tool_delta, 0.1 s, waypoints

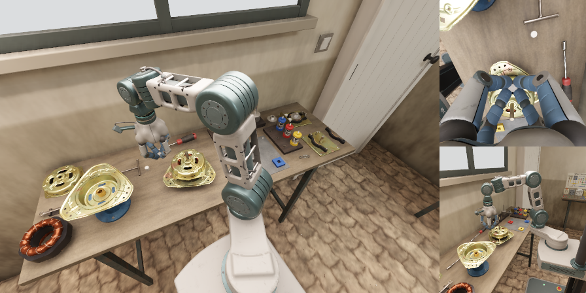R -225 524 458, 0 100 0, 54 0 84, 11, tips 0 -15 157, 15 0 157, 0 15 157, -16 0 157. Base. Camera 1531, 0 73 68, 100 0 0

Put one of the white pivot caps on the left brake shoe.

R498499498500500500489t500520488i470500480m500469479r530501480 B436500500
